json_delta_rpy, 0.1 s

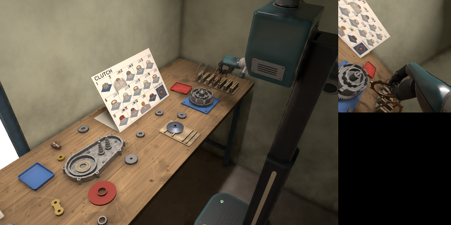R 348 -318 190, 47 -26 -84, 88 7 47, 0, tips 15 39 124, 24 52 125, 6 52 125, -10 42 56, -22 42 51. Base. Camera -135 881 861, 45 -65 -61, -81 -58 2

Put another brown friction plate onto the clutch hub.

{"arm": {"position": {"x": 3.5, "y": 10.5, "z": -0.7}, "rotation": {"roll": 0.8, "pitch": -3.8, "yaw": 0.8}}}
